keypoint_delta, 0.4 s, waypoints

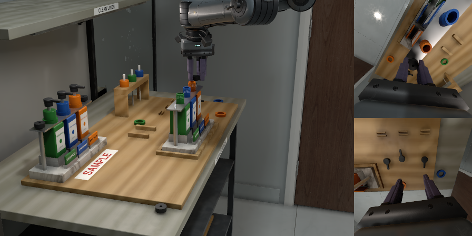R 90 433 1668, 0 100 0, 15 0 99, 54. L 62 391 1484, 0 100 0, -99 0 -15, 26. Base. Camera 580, 0 34 94, 100 0 0

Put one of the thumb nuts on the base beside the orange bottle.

R500500500 L500508500526500503475500496 B500500500
